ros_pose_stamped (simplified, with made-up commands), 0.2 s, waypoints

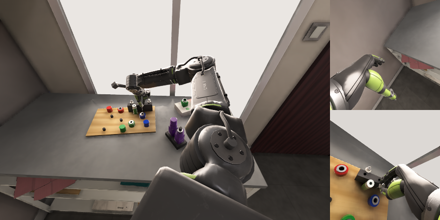R 471 -563 79, 0 0 -100, 36 -93 0, 6, tips 15 34 124, 24 55 126, 6 56 125, -10 41 61, -21 40 56. L 580 111 231, 0 0 -100, -100 0 0, 96, tips 15 12 123, 21 -106 124, 4 -106 125, -13 -107 122, -28 -104 102. Base. Head -63 41. Camera 62 -77 574, 35 -67 -66, -89 -46 0
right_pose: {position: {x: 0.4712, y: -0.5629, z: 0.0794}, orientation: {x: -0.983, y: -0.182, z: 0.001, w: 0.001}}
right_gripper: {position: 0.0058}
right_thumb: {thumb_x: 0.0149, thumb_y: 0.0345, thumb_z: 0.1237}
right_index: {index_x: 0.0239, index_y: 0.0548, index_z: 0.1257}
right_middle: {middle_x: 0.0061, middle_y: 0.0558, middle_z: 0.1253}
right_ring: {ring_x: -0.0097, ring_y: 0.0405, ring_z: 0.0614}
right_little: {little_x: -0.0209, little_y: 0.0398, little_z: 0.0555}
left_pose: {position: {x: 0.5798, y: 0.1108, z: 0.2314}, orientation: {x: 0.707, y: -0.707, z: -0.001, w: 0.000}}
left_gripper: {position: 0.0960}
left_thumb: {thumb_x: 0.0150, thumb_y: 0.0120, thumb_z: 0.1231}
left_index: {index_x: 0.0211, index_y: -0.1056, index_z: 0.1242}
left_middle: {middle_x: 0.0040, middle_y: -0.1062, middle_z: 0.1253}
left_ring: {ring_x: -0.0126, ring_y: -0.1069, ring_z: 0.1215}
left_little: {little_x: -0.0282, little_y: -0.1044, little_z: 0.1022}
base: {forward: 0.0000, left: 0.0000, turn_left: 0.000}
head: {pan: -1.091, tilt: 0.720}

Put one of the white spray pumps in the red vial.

right_pose: {position: {x: 0.4718, y: -0.5630, z: 0.0887}, orientation: {x: -0.983, y: -0.182, z: 0.001, w: 0.001}}
right_gripper: {position: 0.0000}
right_thumb: {thumb_x: 0.0154, thumb_y: 0.0385, thumb_z: 0.1227}
right_index: {index_x: 0.0231, index_y: 0.0523, index_z: 0.1244}
right_middle: {middle_x: 0.0060, middle_y: 0.0544, middle_z: 0.1248}
right_ring: {ring_x: -0.0098, ring_y: 0.0405, ring_z: 0.0612}
right_little: {little_x: -0.0204, little_y: 0.0400, little_z: 0.0554}
left_pose: {position: {x: 0.5799, y: 0.1108, z: 0.2313}, orientation: {x: 0.707, y: -0.707, z: -0.001, w: 0.000}}
head: {pan: -1.090, tilt: 0.719}
